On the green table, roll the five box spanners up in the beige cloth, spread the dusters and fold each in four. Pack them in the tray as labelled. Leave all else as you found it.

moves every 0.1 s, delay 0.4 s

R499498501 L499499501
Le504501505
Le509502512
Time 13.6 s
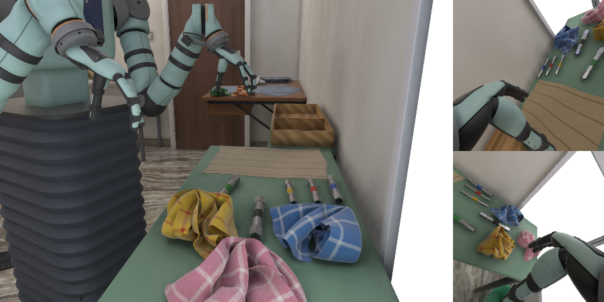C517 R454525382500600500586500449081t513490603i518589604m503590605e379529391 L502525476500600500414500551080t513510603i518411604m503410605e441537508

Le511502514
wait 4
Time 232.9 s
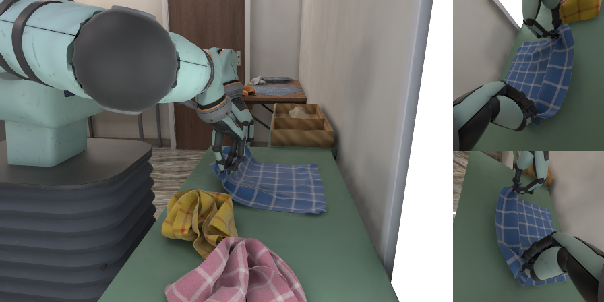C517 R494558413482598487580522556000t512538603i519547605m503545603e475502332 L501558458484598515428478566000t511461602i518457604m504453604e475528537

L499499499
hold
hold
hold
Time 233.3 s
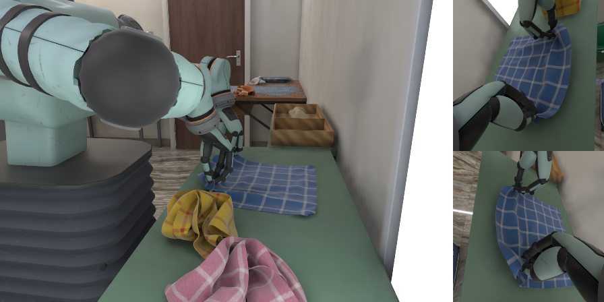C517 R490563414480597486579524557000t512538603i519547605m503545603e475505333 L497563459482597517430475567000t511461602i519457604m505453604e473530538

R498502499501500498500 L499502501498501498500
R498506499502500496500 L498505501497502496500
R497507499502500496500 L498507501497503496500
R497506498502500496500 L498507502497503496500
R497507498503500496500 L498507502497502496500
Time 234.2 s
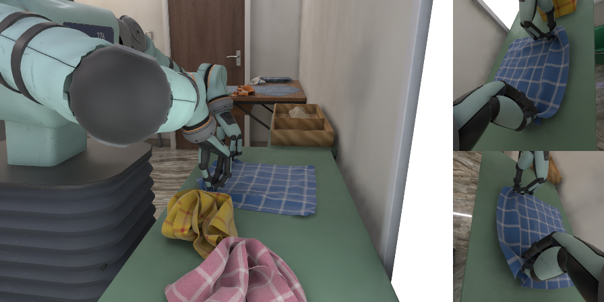C517 R489567414487599490580516557000t512538603i519547605m503545603e471510330 L497567460489599512432484572000t511461602i518457604m505453604e465535541

R496500497505500493500t502492502i502502500m500505502 L496501503494502494500t503510503i500494502
R496500498t502488501i501506500m500508501 L497500503497502496500t503514502i500491501m500494500
R497499498501500498500t500494501i501503501m500504501 L497499502t501507501i500495500m500497500
R497499498t500494500i500505500m500508500 L497499502t500506500i500494500m500495500
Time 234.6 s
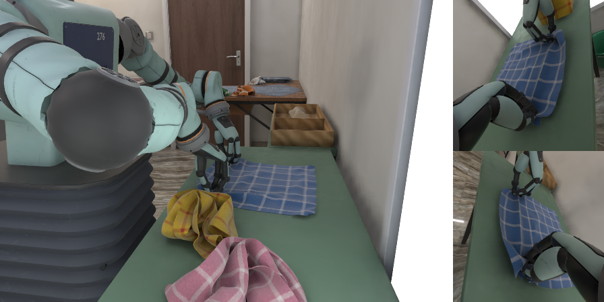C517 R488569413496600497581505559000t512535603i517548605m503547604e466515326 L496569461497600503434496575000t510464602i518454604m504452605e456538544

R497499498t500498500i500502500 L497499503t500502500i500498500m500498500
R496499498t500495500i500505500m500509500 L497499503t500505500i500495500m500495500
R496499498t500497500i500502500m500505501 L497499502t500502500i500498500m500497500
R497499498t500492500i500506500m500508500 L497498502t500505500i500495500m500494500
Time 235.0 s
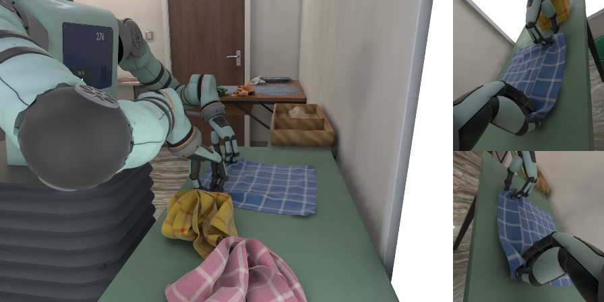C517 R487569412501600500581499559015t513525605i518553606m504553605e464517324 L495569462500600500435500576016t513475605i518446605m503447605e452538547

R497499498t500495500i500503500m500505501 L497498502t500502500i500498500m500497500
R496499498t500493500i500506500m500508500 L497499502t500506500i500494500m500494500
R497499498t500496500m500507500 L497499502i500496500
Rt500498500m500505500
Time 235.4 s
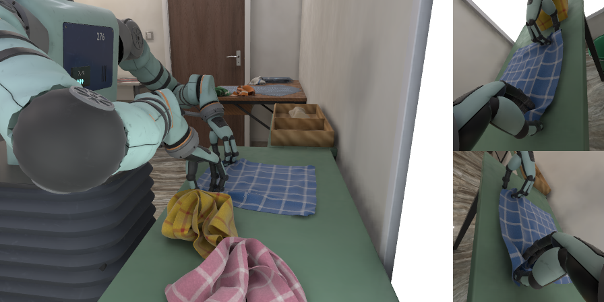C517 R486569412501600500581500559026t513521604i518558606m504561605e463517324 L494569463500600500435500576024t513479604i518442605m503442605e450537548

hold
Rm500500501
Rm500499501
Rm500498501
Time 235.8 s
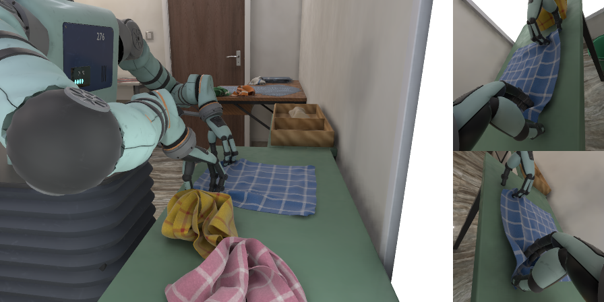C517 R485569411501600500581500559038t513515604i518564606m503568605e462517323 L493569464500600500435500576034t513484604i518437605m503437605e449536549

Rm500498500
R498498499t500498500i500501500m500499500 L499497500t500502500i500498500m500499500
R498494499 L499493500
R498489500500500501500t500497500i500502500m500501500 L499489500499499500500t500503500i500497500m500498500
R498487500 L499486500m500498500
R500487499500502500500t500498500i500502500 L501486500500499500500t500502500i500498500m500498500
R506489497500508500500 L507489499500494500500
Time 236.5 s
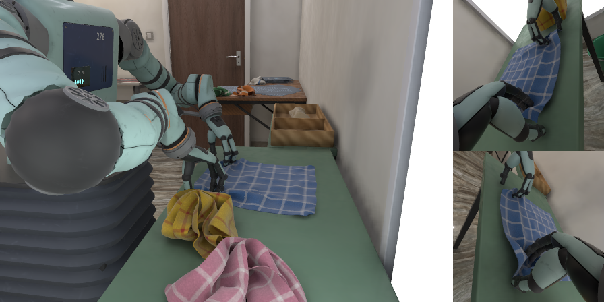C517 R485569411501600500581500559039t513514604i518564606m504566605e463517323 L493569464500600500435500576037t513486604i518436605m503436605e450536549

R511491494500513500500i500502500m500501500 L514491497500489500500t500501500i500499500m500499500
R513492493500515500500t500499500 L517492497500488500500t500501500m500499500
R513491493500516500500e507494505 L516491497500488500500t500502500i500499500m500499500
R513491493500516500500t500499500 L516491498500487500500t500501500m500499500
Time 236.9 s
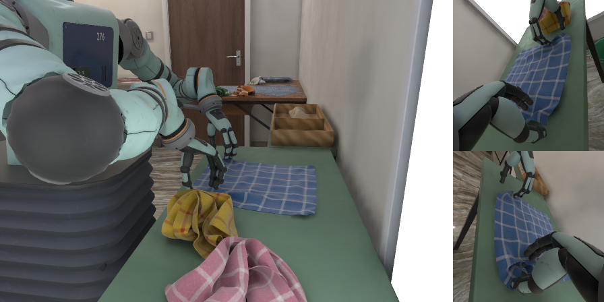C517 R486563410500600500584500554043t513512604i518567606m503567605e464514323 L495563464500600499431501573042t513488604i518433605m503433605e453534549

R513492494500516500500t500498500i500501500m500501500 L516491498500487500500t500501500i500498500m500499500
R513492494500516499500 L516491498500488499500t500501500i500499500m500499500
R513491493500515499500i500501500m500502500 L516491498501488499500i500499500m500498500
R513491493499515500500m500501500 L516491497500487500500t500501500
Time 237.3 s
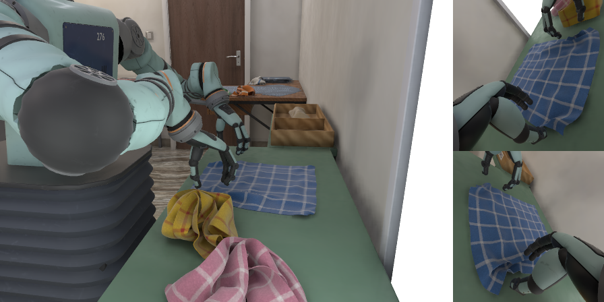C517 R492560408499600500594501535044t512511604i518568606m503568605e467512325 L502560463500600499420500560044t512489605i518432605m503432605e460535544

R512492494499514500500 L514492497500488500500
R507495497500508499500 L508495498
hold
R498498500500501500500 L499498500500500499500
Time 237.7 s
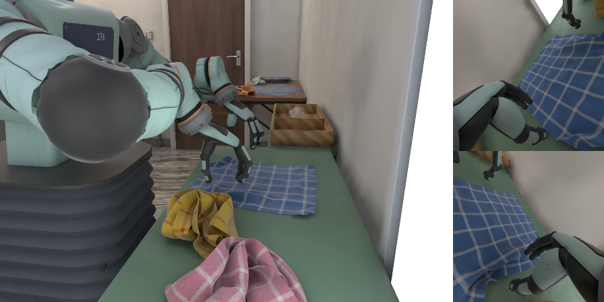C517 R498557405500600500599500512047t512510604i518569606m503569605e470510327 L509557462500600500410500543046t512490605i518431605m503431605e467535539

hold
R499499500
hold
hold
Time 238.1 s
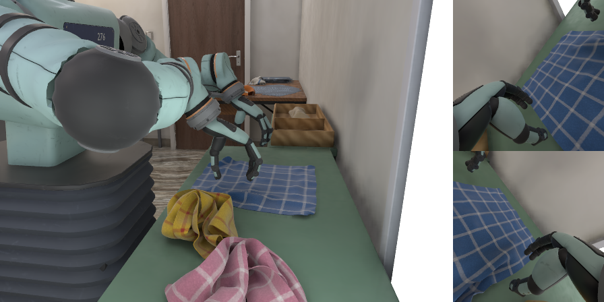C517 R501556404500600500600500501047t512510604i518569606m503569605e471509328 L513556461500600499407500536047t512490605i518431605m503430605e469535538

R499499499
L498499499
R499499500
L499499500
hold
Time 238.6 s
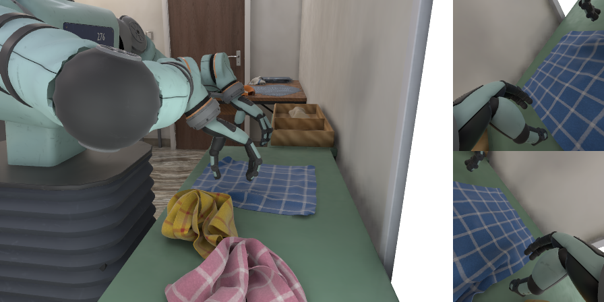C517 R501556403500600500600500501047t512510604i518569606m503569605e471509328 L513556461500600499407501536047t512490605i518431605m503430605e469535538

Rm500499500
R495500502500496500500 L495500499500504500500m500501500
R490503505500490500500t500501500i500499500 L489503498500510500500t500499500i500501500e491503504
R487505507500486500500t500503500i499498500m500499500 L486504499500514500500t500498500e488502507
R486504508500485500500t501508500i499495500m500498500 L485504499500516500500t501492500i500505500m500502500
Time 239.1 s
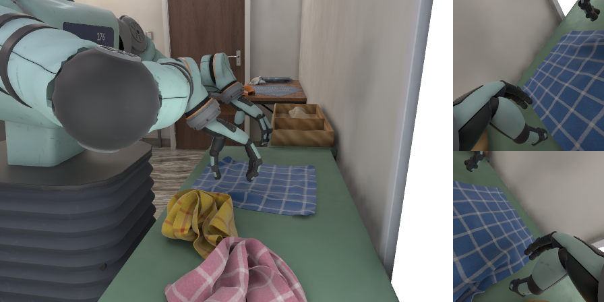C517 R501556404500600500600500501047t512510604i518569606m503569605e471509328 L513556461500600499407501536047t512490605i518431605m503430605e469535538

R487504508500485500500t500503500i500498500 L485505498500516500500t500498500i500501500m500501500
R487505507500486500500t500499500 L486505498500516500500t501492499i500505500m500503500
R487505507500486500500t500498500m500498500 L486505498500516500500t500501500i500501500
R487505507500486500500t500499500i500499500m500499500 L485505498500516501500t500501500m500500501
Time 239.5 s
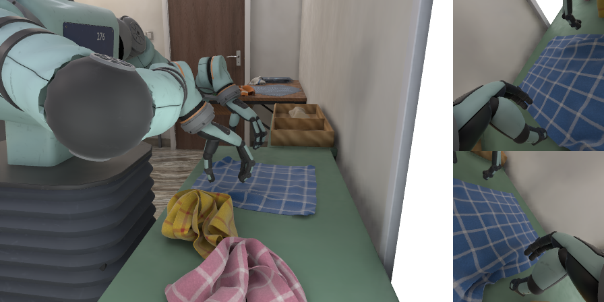C517 R496558406500600500598500520042t513513604i517567606m503568605e469511327 L507558461500600500415500553043t513488605i518433605m503431605e464536541

R486505507501485500500t500502500i500498500 L485505499500515501500t500501500i500501500m501500500
R486505508501485500500t500507499i500495499m500498499 L485505499500515500500t500501500i499500500m500502500
R490505506500490500500t500501500i500499500m500499500 L489506498500512500500
R495507502500496500500i500501500 L495507499i500499500
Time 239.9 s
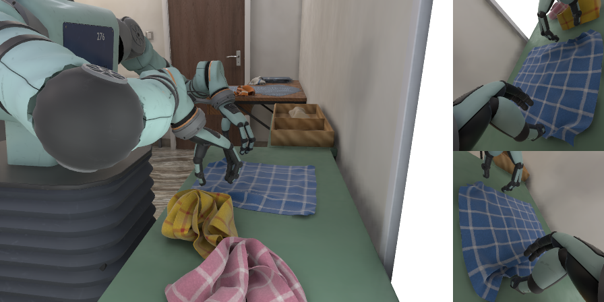C517 R491561410500600499591501541041t513513604i518566606m504566605e467513326 L501561460500600500431500573038t513485604i518435605m503433605e460534545

R498508500 L498508499
R499508499 L499508499
R499508500e499502500 L500507500
R499507500e499502501 L500507500
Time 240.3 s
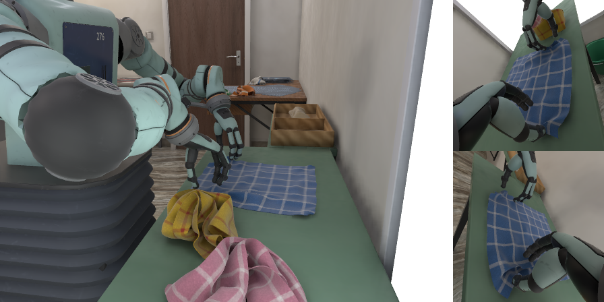C517 R487564412500600499584500554037t513515604i518564605m504565605e465515325 L497564460500600500444500583038t513486604i517436605m503435605e458534546

R499505499 L499505499
hold
L499499500
hold
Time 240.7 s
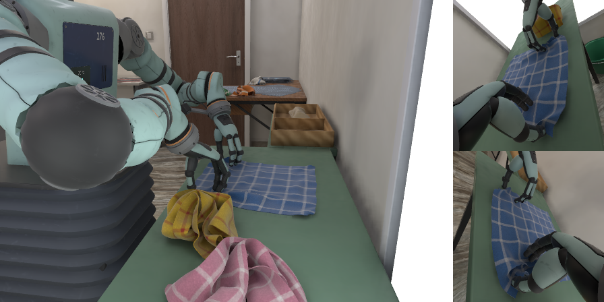C517 R487568412500600500584500554038t513514604i518564605m504565605e464517325 L497568460500600500444500583038t513486604i518435605m503435605e456536546

hold
R499499500
L499499500
R499500500
Rm500499500 L499500499
Rt500497500i500502500m500502500 L499500500t500502500i500498500m500498500
R498499499 L498499501
R497499498t500495500i500504500m500505500 L498499502t500505500i500497500m500495500
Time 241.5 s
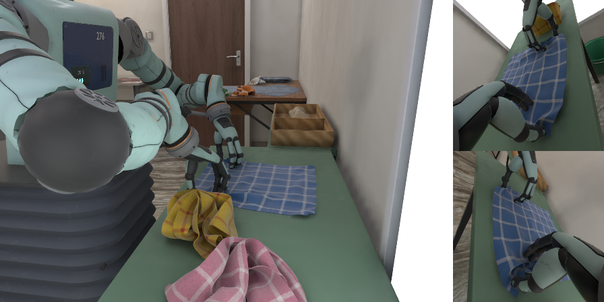C517 R487569412500600500584500554038t513514604i518564605m503565605e464518325 L497569460500600500444500583038t513486604i518435605m503435605e455537545

R497500498m500505500 L498499502t500505500
R497500498t500496500i500504500m500506500 L498499502t500507500i500496500m500494500
R497500498t500497500i500503500m500505500 L498500502t500506500m500495500
R497500499t500495500i500505500m500506500 L498500501t500507500i500496500m500494500
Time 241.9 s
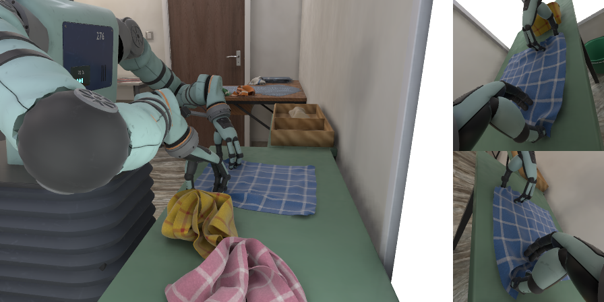C517 R486569412500600500584500554043t513512604i518567605m504567605e464518325 L497569460500600500444500583042t513488604i518433605m503433605e455536546

R497500499t500495500m500505500 L497500501i500497500m500495500
R497500498t501493500i500506500m500506500 L497500502t500506500i500496500m501493500
R497500498 L498500502i500497500
R497500499t500493499i499506499m500506500 L498499502t500506499i500495500m501494500
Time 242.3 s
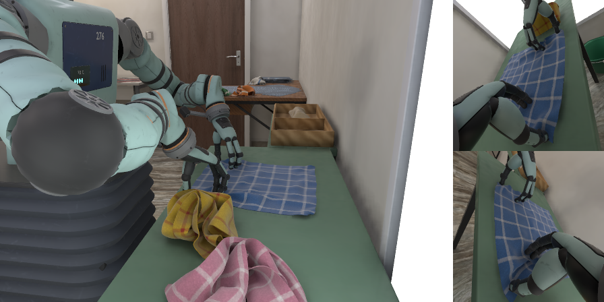C517 R485569411500600500584500554052t512508604i518571605m504573605e463518324 L496569461500600500444500583054t513495604i518429605m503428605e454536547

R497500499t500494499 L498500502
R497500498t500492500i500505500m500506501 L498500502t500506499i500496500m500494500
R497500498t500494500i500501501 L498500502t500504500
R498500498t500494500i500501501m500506501 L498500502t500501501i500496500m499494501
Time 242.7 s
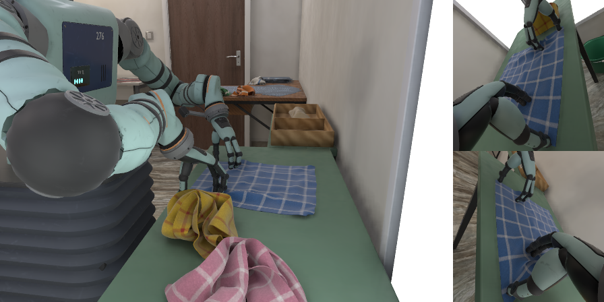C517 R484569411500600500584500554065t513501604i517578605m503579605e462518323 L495569462500600500444500583066t513501604i518423605m504421605e453535548

R498500498t500499500 L498500502t500498501
R498500499t500502500 L498500501m499497501
Rt500508502i500497501m500498500 Li500501500m499500500
Rt500517502i500490501m500493500 Li500501500
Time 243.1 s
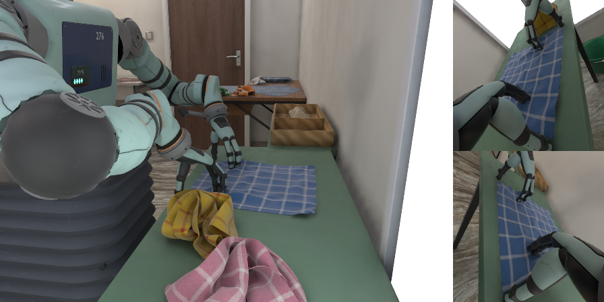C517 R483569410500600500584500554076t513494604i517581606m503583605e461518323 L495570463500600499444501583075t513505604i518419605m504416605e452535549

Rt501526501i500484501m500489500 Lm500502500
Rt501524500i500485500
Rt501515499m500494500 Lm500503501
Rt500507497i500487497m500491499 Lm500504501
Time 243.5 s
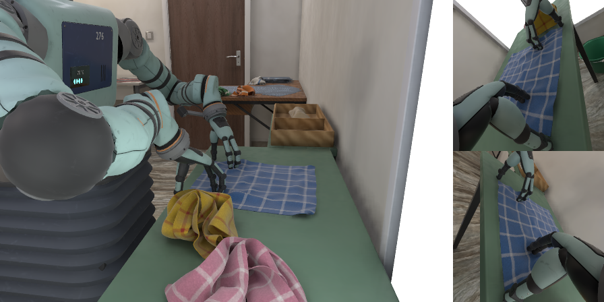C517 R483569410500600500584500554063t513503606i517576607m503581605e461518322 L495570463500600499444501583074t513503605i518419605m503414605e451535549

R499501499t500506497i500487498m500487499
Rt500503498m500488499 Lm499505501
Rt500499500i500496500m500492500 Lm499506500
hold
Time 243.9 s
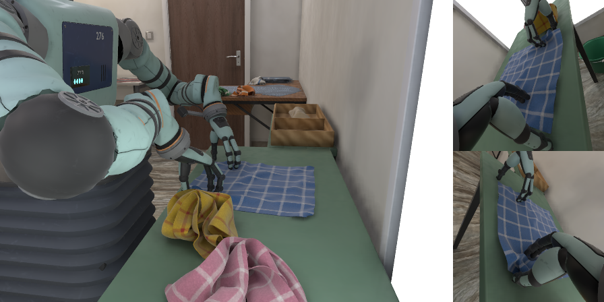C517 R483569410500600500584500554035t513522605i518566606m503572605e461518323 L495569463500600499444501583074t513503605i518419605m504415605e451535549

Rt499497501 Lm499506500
Rm500495500 Lm499506501
Rt500498500 Lm499507501
hold
hold
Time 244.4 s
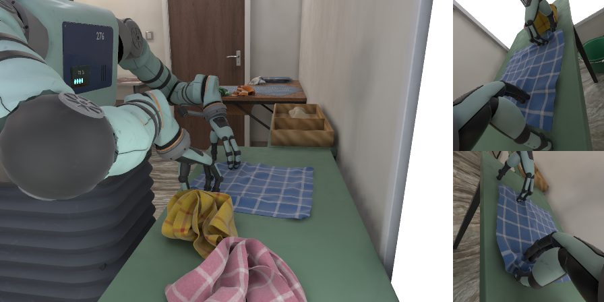C517 R483569410500600500584500555027t513522604i517557605m504565606e461518323 L495569463500600499444501583073t513503605i518419605m504417605e451535549

R499495499t500499500 L499495501501499500500
R499490499 L499489501502498500500m498507500
R499487499t500499500 L500486500501498501500m499500500
R500486499t500499500i500501500 L501486499500497501500t500498500i500502500m501499500
R504488498500504500500t500494501i500506501m500504500 L505488498500492500500t500496501i500503501m501499500
R508491496500508500500t500497500i500503500m500501500 L511490498500488500500t500498500i500502500m501501500
R509492496500510500500t500492500i500508500m500507500 L514491498500486500500t500497500i500502500
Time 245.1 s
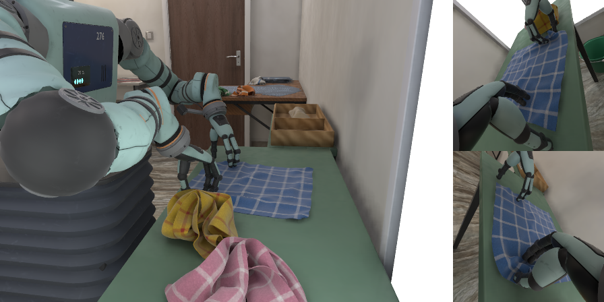C517 R483567410500600500584500554026t513521604i517557605m504560605e462516322 L495567463500600500443500582069t513503605i518419605m502423605e453533549

R510492495500510500500t500498500i500502500m500501500 L514492498501485499500t500487501i500508501m500504500
R510492495500510500500t500494500i500507500m500506500 L514492498501485499500t500498500i500503500m500503500
R509491496500510500500t500498500i500502500m500501500 L514491498500485500500t500499499i500502499m500505499
R509491496500510500500t500493500i500507500m500507500 L513491498500485500500t500502499i500500499m500503500
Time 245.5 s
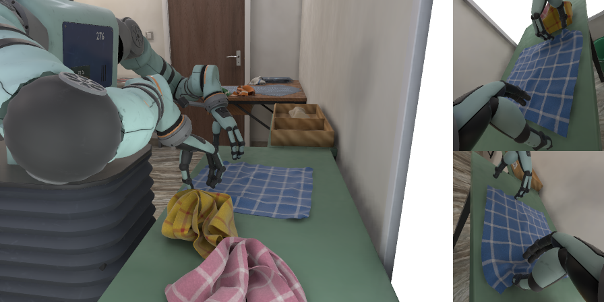C517 R486562408500600500588500547033t513517604i517561605m504562605e464514323 L498562463499600500432499573065t513500605i518421606m503422606e458533547

R509492495500510499500t500498500i500502500m500502500 L514492498500485499500t500499500i500503500m500504500
R509492495500510499500t500498500i500502500m500502500 L514492498500486499500t500496500i500504500
R509492496500509500500 L512492498500487500500t500494500i500504500
R505495497499505500500 L507494499500492500500t501484498i500510499m500505499
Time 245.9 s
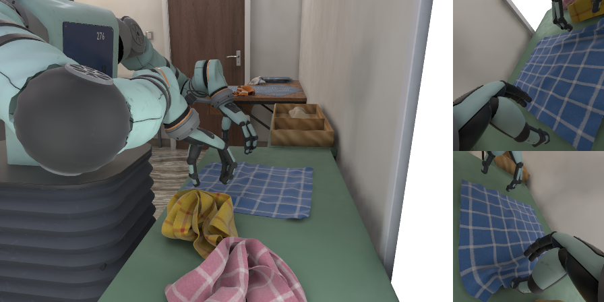C517 R490559407499600500594501533043t513512604i518567605m504567605e466512324 L505559462499600501417499555056t513495605i518426605m504427605e464534542

L502497500500497499500t500499500i500501500m500501500
hold
hold
hold
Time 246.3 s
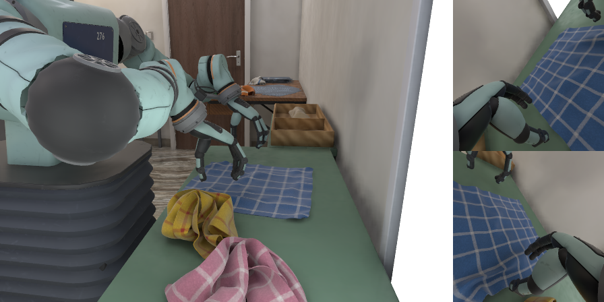C517 R495556404500600500598501519048t513509604i518570606m504570605e467510325 L511556461499600500407499537043t513488605i518432605m504431605e469534538

R499498500
R501501499500503500500 L500501498
R503505498501509500500 L502505495500498500500
R505507497501513500500t500501500i500499500m500499500 L504507494500497500500
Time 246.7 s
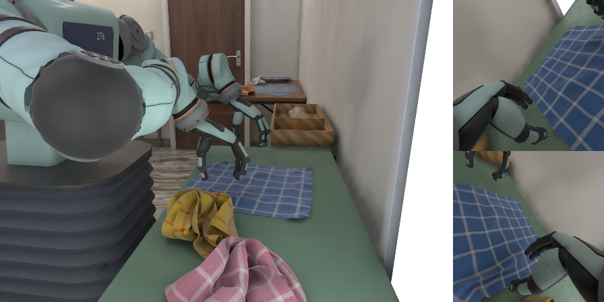C517 R495556404500600499598500519048t513509604i518570606m504570605e467510325 L511556461500600500407500536047t513490605i518431605m504431605e469535538

R506508496500514500500 L505508494500497500500
R505508496500513500500 L505508494500498500500t500499500
R505508496500513499500 L505507494500498500500
R505508496500514499500e505504509 L504507493500497499500t500498500i500502500m500501500
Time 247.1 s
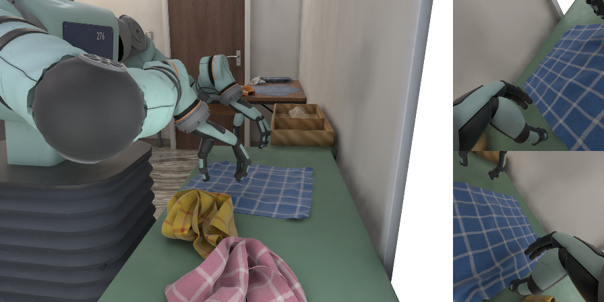C517 R496558404500600500600500508048t513509604i518570606m504570605e468512327 L513559460500600500406500534047t513491605i518431605m504431605e469537536

R505508496500514500500 L504508493500497499500t500500499i500501500
R504507497500511500500 L503508495500498500500
R502508499500506500500 L501508498500499500500t500501500
R500509500499503500500 L500508500
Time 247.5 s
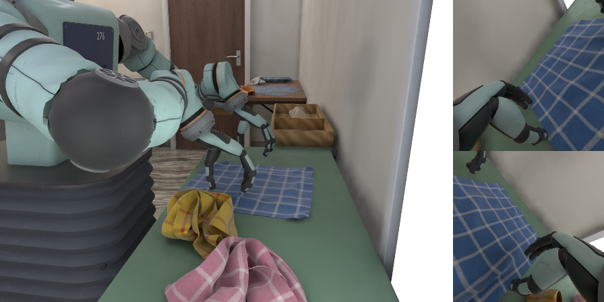C517 R499562402500600501599500489047t513510604i518569606m504569605e470515330 L515562458499600500405499530046t513490605i518431605m504431605e470540532

R498509500499502499500 L499509500
R498506500500501499500 L499507500
R499502500
hold
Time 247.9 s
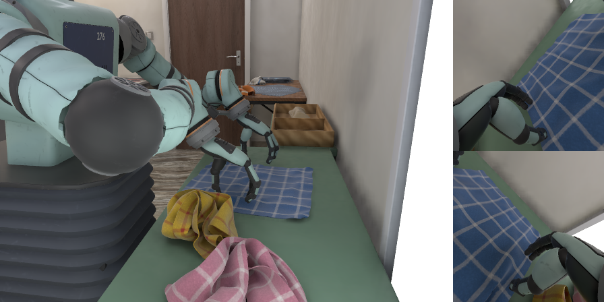C517 R501566401500600501597501476047t513510604i518569606m504569605e470517333 L517566456500600500404499528046t513490604i518432605m504432605e469542530

Lm500499500
hold
L499499500
R499500500 L499500500
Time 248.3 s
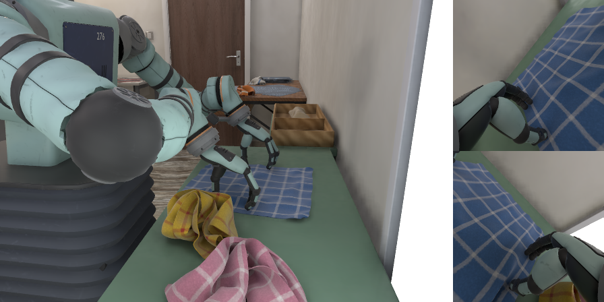C517 R501569401500600500597500474047t513510604i518569606m504569605e470519333 L517569456500600500404500528046t513490605i518432605m504431605e468542530

L499502500
R499500500 L499502500
R499501500 L499502500
hold
Rt500504500i500498500m500499500 Lt500496500i500502500m500501500
Rt501513498i500492499m500496499 Lt501487499i500508500m500504500
R500501500t501522496i500486498m500493499 Lt502479496i500513498m500507499
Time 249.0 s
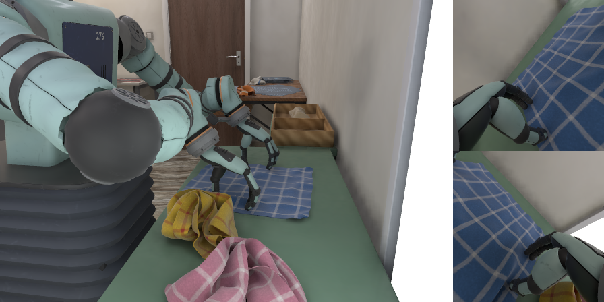C517 R501569401501600500597499474047t513510604i518569606m504569605e470519333 L517569456500600500404500528046t512490604i518432605m504431605e468542530

Rt502521496i500486498m500491499 Lt502479496i499514498m500508499
Rt501512498m500493500 L499501500t501487497i499511498m500507499
Rt500502500m500495500 L499501500t500497500i500505500m500505500
R498500500t498482504i500512502m500505502 Lt499503502i500501501m500503501
R499498500i500514502m500508502 L499498500500500500500t499505502
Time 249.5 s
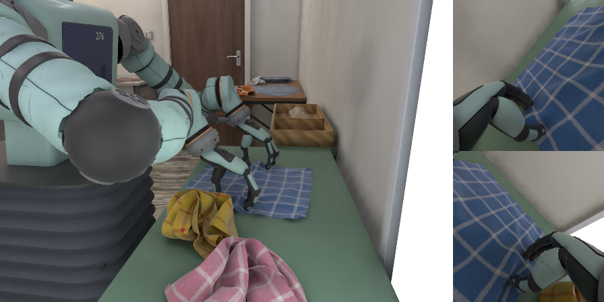C517 R501569401500600500597500474024t513525602i517559604m504564604e470519333 L517570456500600500404500528025t514476603i518440604m504436604e468543530

Rt499486502i500513501m500509502 Lt499503502m500502501
Rt500492500i500508500m500506501 Lt499500500i500502500m500503500
Rt500494500i500503500 Lt500498500
Ri500498500m499504501 Li500502500m500502500
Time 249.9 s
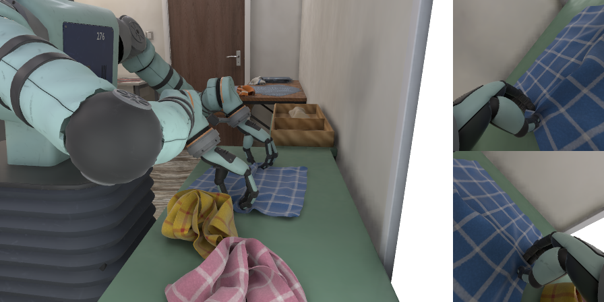C517 R501569401501600500597500474030t513520604i517562605m504562605e470519333 L517569456500600500404500528014t514471603i517446604m504442604e468543530

Rt500498500i500496500
Lt500501500
Rt501500500 Li501500500
Rt501499500 Lt500502501i501499501
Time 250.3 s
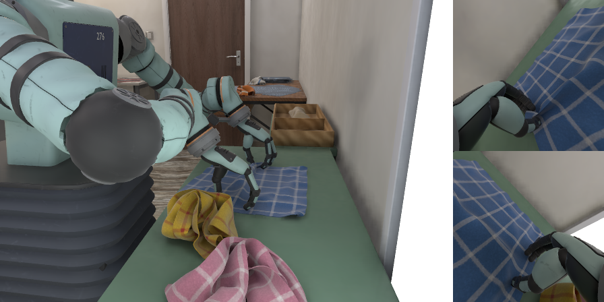C517 R501569401500600500597500474042t512513604i518569605m504565605e470519333 L517569456500600500404500528012t513471603i517448604m504445604e468543530

R499501500m500503501 Lt500502501m500500501
Lt500502501
Li500499500
R499502499t501500500 Lm500501500
hold
Rt500500501
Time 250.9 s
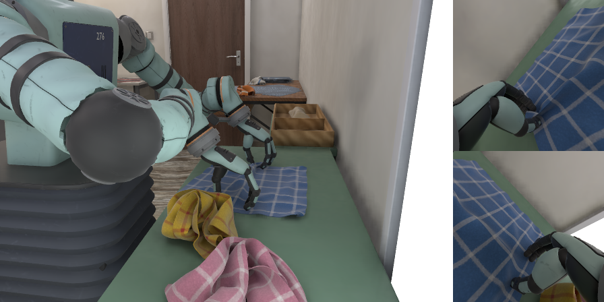C517 R501569401501600500597499474040t513513604i517565605m503566605e470519333 L517569456500600500404500528013t513473604i518448605m504446605e468542530

Rt500504500i500497500m500499500
Rt501513498i500492499m500496499
R500501500t501522495i500486497m500492498
Ri500488497
Rt501513496i500491498m500493499
R499500499t500502500i500498500m500496500
Rt499496502i500501501m500498501
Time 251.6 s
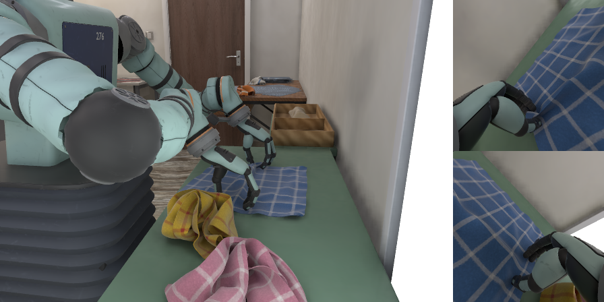C517 R501569401500600500597500474023t513524603i517557604m503562604e470519333 L517569456500600500404500528013t513473604i518448605m504446605e468542530

R499500500t499493503i500503502
R499501500m500500502
Rt500495502
Ri500504501m500501501
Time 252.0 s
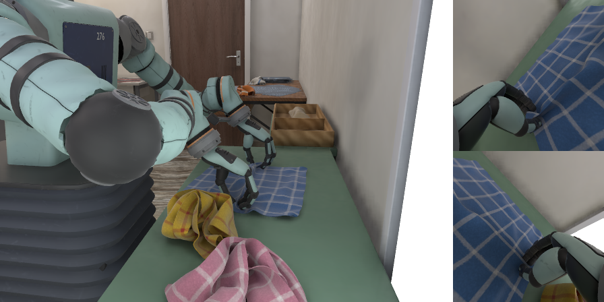C517 R501570401500600500597500474007t514533601i517550603m503555603e470519333 L517569456500600500404500528013t513473604i518448605m504447605e468542530

Rt500494501i500506501m500503501
Rt500491501i500508501m500504501
R499501500m500505501
Rt499491502i500507502
Rt499495501m500503501
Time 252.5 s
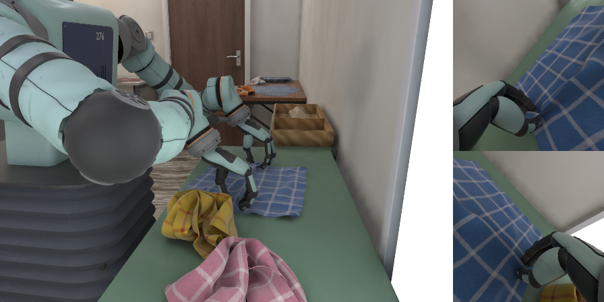C517 R501570401501600500597499474014t513527603i517553604m503555604e470519333 L517569456500600500404500528013t513473604i518448605m504447605e468542530

Rt500501501i500501501m500501501
Rt501507499i500497499m500498500
R499501499t501512497i500494498m500496499
Rt501509498i500495499
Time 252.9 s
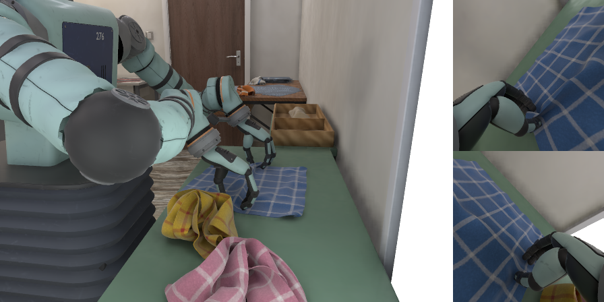C517 R501569401501600500597499474024t513521604i517557605m503559605e470519333 L517569456500600500404500528013t513473604i518448605m504447605e468542530

Rt501511497i500494498m500496499
R499500500t501510497i500493499m500496500
R499501500t500507498i500495499
Rt500501500i500499500
Rt499499501i500500501m500500501
